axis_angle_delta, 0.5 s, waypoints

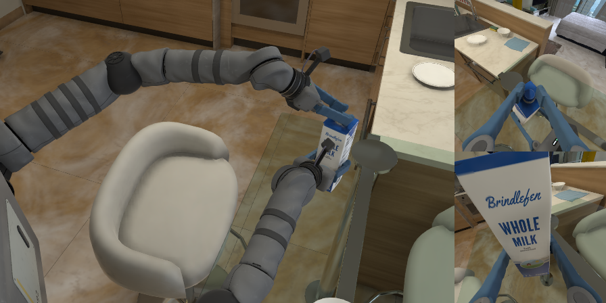R 859 99 82, 80 44 -40, 48 -88 0, 66. L 856 96 245, 78 -24 -58, -29 -96 0, 25. Camera 269 -508 888, 30 65 -70, 91 -41 1

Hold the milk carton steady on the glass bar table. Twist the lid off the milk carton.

right position: 0.0 0.0 0.0; rotation: -0.86 0.45 0.25 0.6; gripper: 5.7
left position: 0.1 0.0 0.0; rotation: 0.00 0.00 1.00 40.8; gripper: 1.6
